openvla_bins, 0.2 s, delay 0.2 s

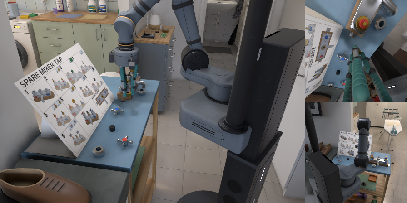R -111 -42 1062, -2 87 50, 48 -43 77, 29. Base. Camera 563, 2 -87 -50

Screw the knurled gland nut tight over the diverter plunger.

128 99 130 129 75 99 46 128 128 128
